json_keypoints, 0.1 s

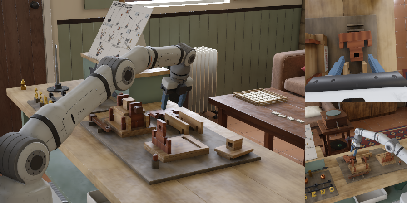R 730 395 77, -1 34 -94, 100 4 0, 66. Camera -200 -1223 646, 44 85 -29, 89 -46 0
{"arm": {"points": [731.6, 354.6, 190.0, 687.4, 393.6, 77.0, 773.0, 397.0, 77.2]}}

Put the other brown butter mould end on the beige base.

{"arm": {"points": [732.6, 357.8, 172.6, 688.1, 396.4, 59.7, 773.7, 400.5, 59.8]}}
